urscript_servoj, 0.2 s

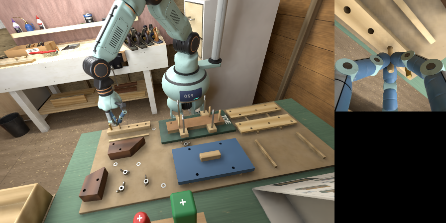R joints 49 35 92 7 48 22, 346 -410 78, 0 0 -100, 26 -97 0, 3, tips 0 -9 146, 8 4 146, -10 5 146. Torso joints 285. Base. Camera 917 -215 522, -79 5 -61, 14 98 -11
servoj([0.8516, 0.6124, 1.6121, 0.1258, 0.8343, 0.3756])
rq_move(250)
set_thumb([0.000, -0.009, 0.146])
set_index([0.008, 0.004, 0.146])
set_middle([-0.010, 0.005, 0.146])
set_torso([0.285])
set_base([0.000, 0.000, 0.0000])

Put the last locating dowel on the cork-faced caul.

servoj([0.8537, 0.5904, 1.6069, 0.1226, 0.8611, 0.3781])
rq_move(255)
set_thumb([0.000, -0.002, 0.142])
set_index([-0.002, -0.001, 0.140])
set_middle([0.001, 0.000, 0.141])
